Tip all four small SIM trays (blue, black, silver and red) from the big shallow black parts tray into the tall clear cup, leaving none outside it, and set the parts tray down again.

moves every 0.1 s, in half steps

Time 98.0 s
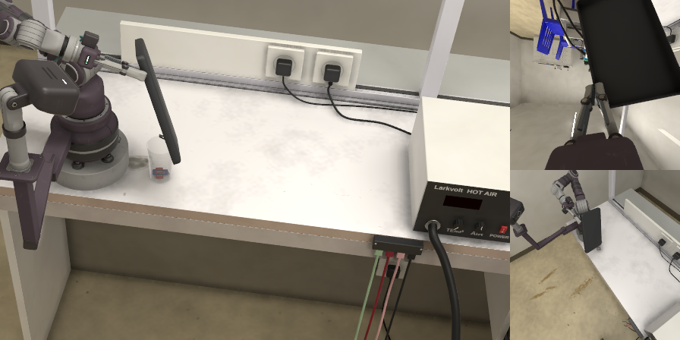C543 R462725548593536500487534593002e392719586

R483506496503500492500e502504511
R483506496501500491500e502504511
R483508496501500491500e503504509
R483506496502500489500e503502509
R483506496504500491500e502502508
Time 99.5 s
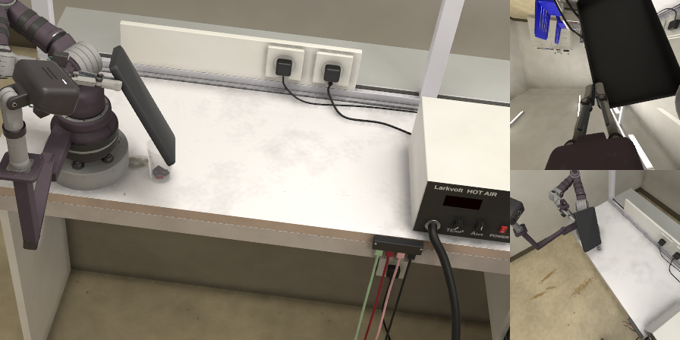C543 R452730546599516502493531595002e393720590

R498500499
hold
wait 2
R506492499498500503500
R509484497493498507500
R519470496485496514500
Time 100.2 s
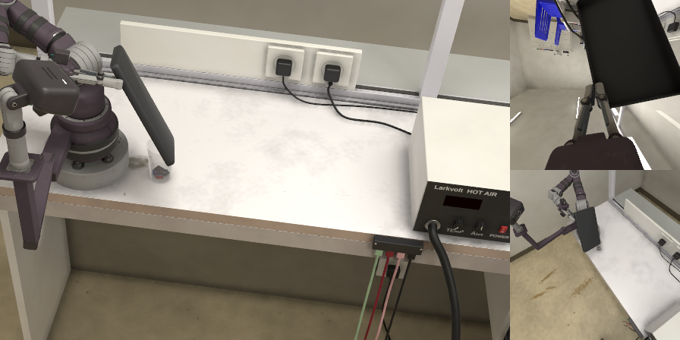C543 R452729546598518502492533594002e393720589

R528460495479494520500
R538454494473490525500
R542456495472486527500
R544462496470484526500
R546470497469482525500
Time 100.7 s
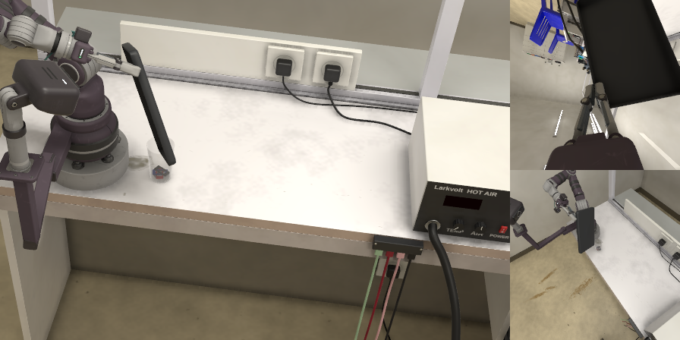C543 R461720544592539505475548584002e395711582

R544476499469478525500
R544482499470476523500
R544488499469476520500
R543492500469474520500
R544496503469472520500
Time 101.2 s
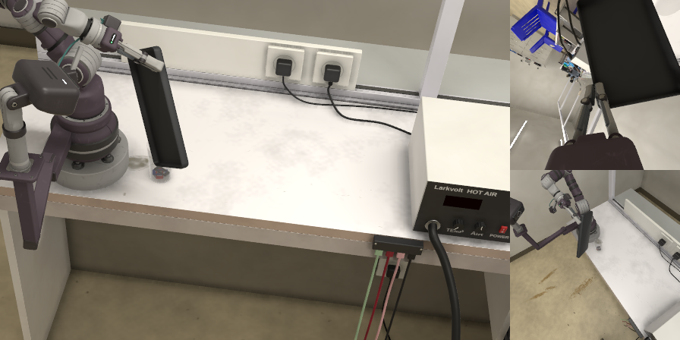C543 R471716544582556509452560564002e402702574

R544500503470472519500
R544504503472470517500
R542508502472470517500
R541512504473468515500
R542516506473468515500
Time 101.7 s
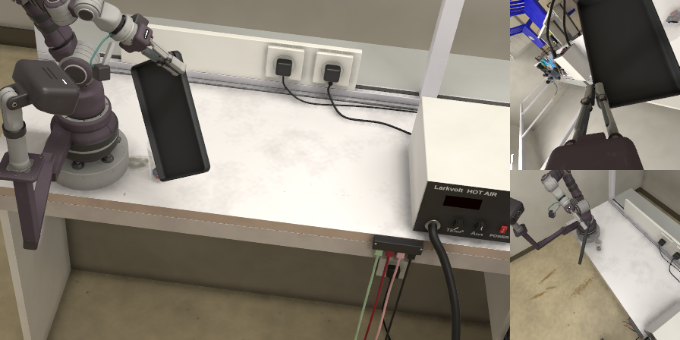C543 R479718545572568513433563540002e411696568

R542520506474466514500
R542522506472466513500
R539524507473464511500
R539526507473464511500
R538528509474464509500
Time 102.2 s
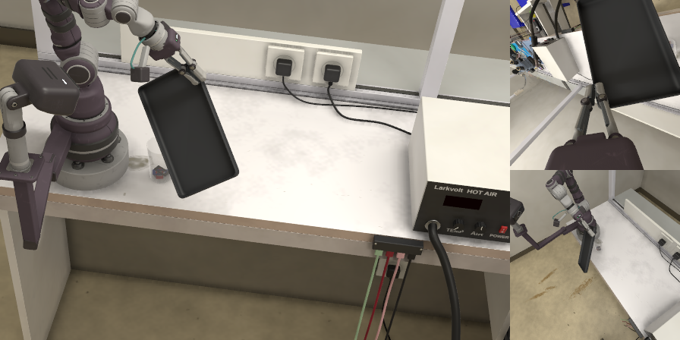C543 R488723546561578516421561507002e423692565

R539530510474464509500
R539532510474464509500
R539534510476464508500
R538536509476462508500
R538536509477462506500
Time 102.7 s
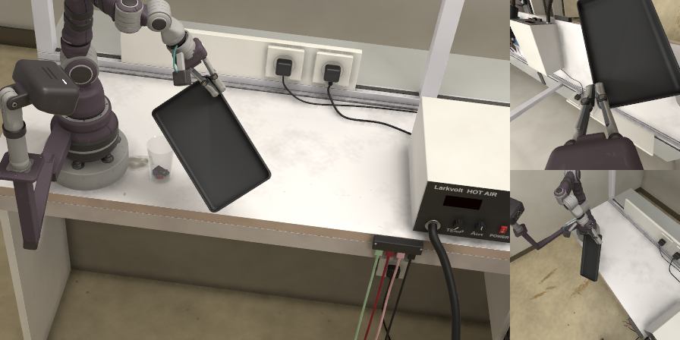C543 R497730548552584516420554474002e437691566

R537538510477462506500
R535540512476462503500
R535540512476462503500
R535542512474462502500
R537542513476462500500
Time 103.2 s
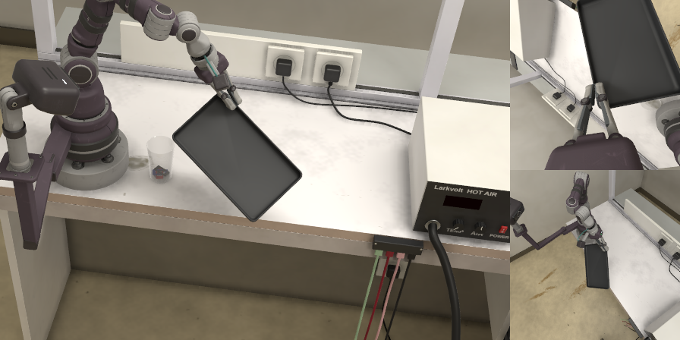C543 R506740551544589514433543440002e449693569

R536542515477460499500
R536544515477460499500
R534544514478460497500
R534546514478460497500
R534546514479460495500
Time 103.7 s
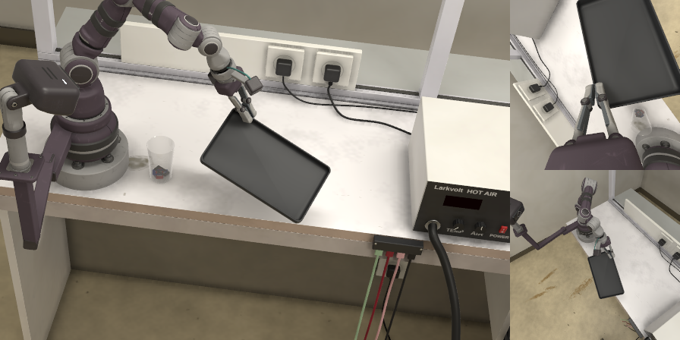C543 R513749554542590512453533418002e458697571

R533548515480460494500
R533548515481460492500
R533550515481460492500
R533550515481460489500
R533550515482460488500
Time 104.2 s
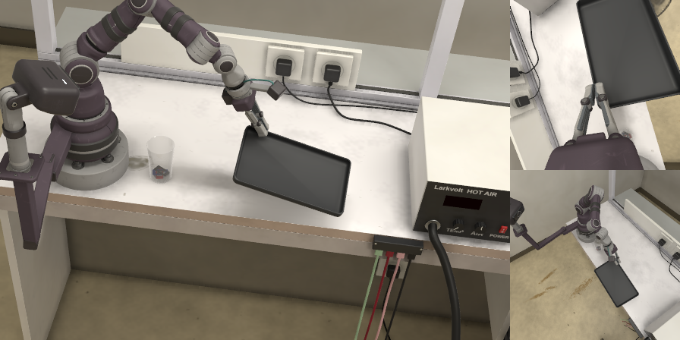C543 R521761558543589512486520403002e465703574

R532550517485460487500
R532552517485460487500
R532552517487460487500
R531554519488460485500
R531554519491458484500
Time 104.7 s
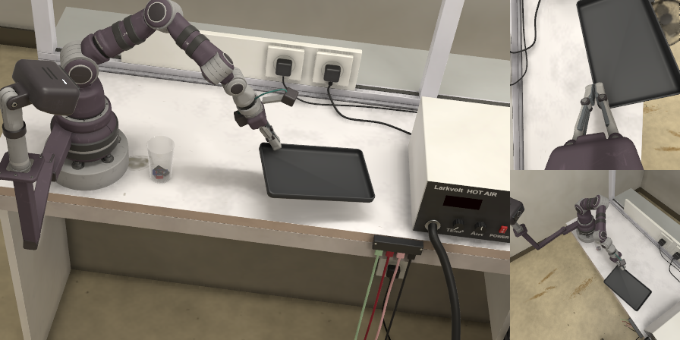C543 R527771561547587517515511402002e472711574

R529554517492458483500
R530552516494458484500
R529552517495458482500
R529552517497460483500
R528550516500462483500
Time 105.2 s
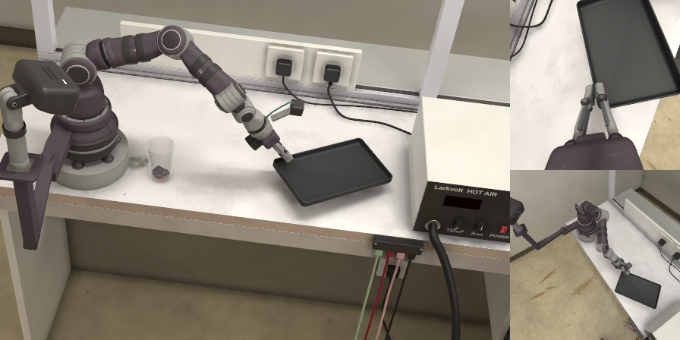C543 R534783565550582529546503411002e478722569

R524548514502466487500
R515542510502478489500
R507536504
R502530501
R501524498500500500500
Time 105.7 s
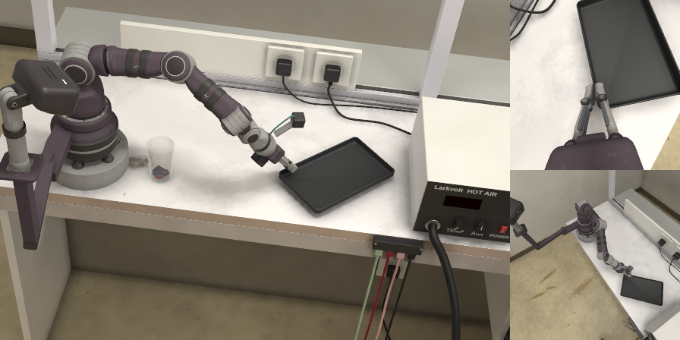C543 R537793567550578537560500420002e480732564

R501518498
R501514498
hold
R500504500
hold
hold
